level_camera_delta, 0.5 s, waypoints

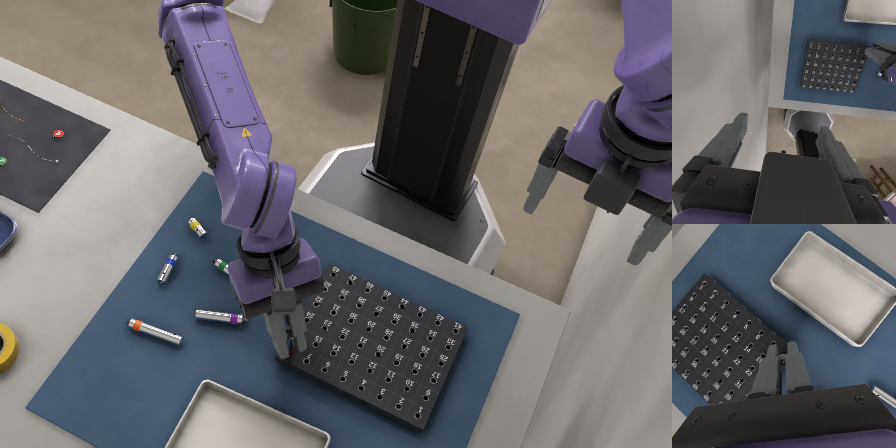R -7 858 382, 17 91 -38, -91 0 -41, 12. L 270 592 392, 0 100 0, -86 0 51, 94. Camera 912, 5 84 54, 100 -6 0

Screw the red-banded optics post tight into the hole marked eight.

R499500499500624500495 L500501499
